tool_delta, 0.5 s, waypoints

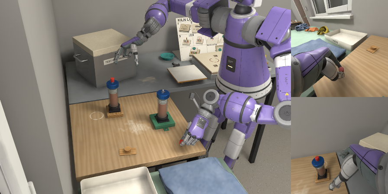R -95 586 1260, -13 86 -49, -96 1 26, 96, tips 15 -9 124, 24 103 125, 7 102 125, -10 40 66. L 161 784 891, -45 89 10, 21 0 98, 6, tips 15 -31 124, 16 -60 126, 6 -44 69, -10 -40 61. Base. Camera 818, 0 53 85, 100 0 0

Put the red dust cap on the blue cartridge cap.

R500500500500500500499t500500500i500499500m500500500r500500500 L569543434486500524494t501495498i500505499m500500498r500499498
